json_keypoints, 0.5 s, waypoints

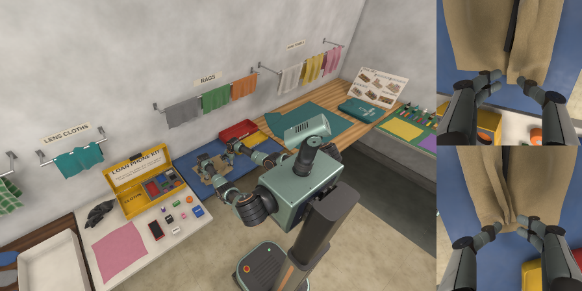R 669 -98 830, 21 6 -98, 98 -1 21, 24, tips 0 -21 145, 12 20 147, -12 20 146. L 671 111 829, 23 -6 -97, -97 -1 -23, 25, tips 0 22 146, 12 -20 146, -12 -20 146. Base. Camera -226 582 2072, 60 -41 -69, -59 -81 -3
{"right": {"points": [643.5, -105.3, 946.6, 647.6, -97.7, 824.9, 690.6, -98.3, 834.3], "thumb": [0.0, -20.8, 145.0], "index": [11.5, 20.5, 146.6], "middle": [-11.5, 20.2, 146.4]}, "left": {"points": [643.9, 117.6, 946.0, 649.2, 110.6, 824.2, 692.8, 111.2, 834.3], "thumb": [0.0, 21.5, 145.6], "index": [11.5, -20.2, 146.4], "middle": [-11.5, -20.4, 146.4]}, "base": [0.0, 0.0, 0.000]}

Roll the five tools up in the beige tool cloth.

{"right": {"points": [624.9, -126.1, 991.1, 620.4, -107.4, 870.6, 663.8, -108.4, 876.8], "thumb": [0.0, -20.7, 145.1], "index": [11.5, 20.9, 146.6], "middle": [-11.5, 20.5, 146.3]}, "left": {"points": [623.7, 136.7, 989.6, 618.9, 118.3, 869.0, 663.0, 119.3, 875.3], "thumb": [0.0, 21.9, 145.6], "index": [11.5, -20.9, 146.7], "middle": [-11.5, -20.3, 146.5]}, "base": [0.0, -0.1, 0.000]}
